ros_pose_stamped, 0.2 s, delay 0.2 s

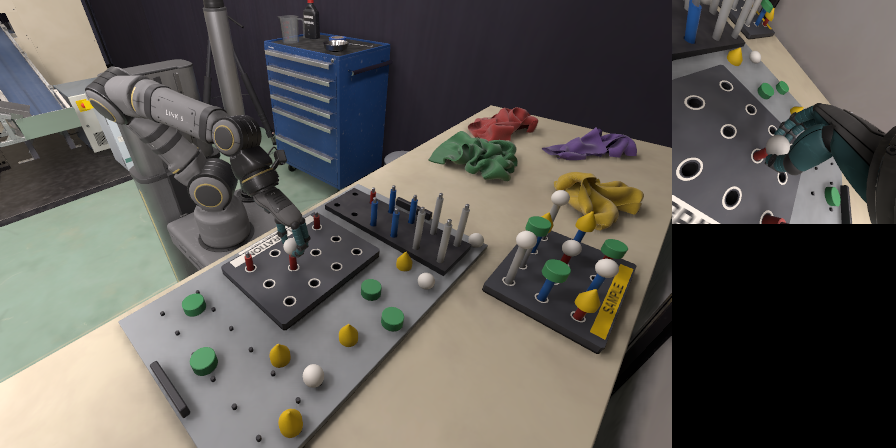R 391 -17 88, -1 0 -100, 100 0 -1, 26, tips 13 20 104, 21 58 105, 5 59 105. Base. Camera 799 -297 514, -57 55 -61, 70 71 -1
pose: {position: {x: 0.3905, y: -0.0171, z: 0.0885}, orientation: {x: -0.707, y: -0.707, z: 0.004, w: 0.001}}
gripper: {position: 0.0257}
thumb: {thumb_x: 0.0130, thumb_y: 0.0201, thumb_z: 0.1044}
index: {index_x: 0.0205, index_y: 0.0581, index_z: 0.1055}
middle: {middle_x: 0.0051, middle_y: 0.0587, middle_z: 0.1055}
base: {forward: 0.0000, left: 0.0000, turn_left: 0.000}

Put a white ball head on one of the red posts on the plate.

pose: {position: {x: 0.3907, y: -0.0176, z: 0.0765}, orientation: {x: -0.707, y: -0.707, z: 0.004, w: 0.001}}
gripper: {position: 0.0111}
thumb: {thumb_x: 0.0137, thumb_y: 0.0274, thumb_z: 0.1028}
index: {index_x: 0.0199, index_y: 0.0541, index_z: 0.1046}
middle: {middle_x: 0.0051, middle_y: 0.0559, middle_z: 0.1046}
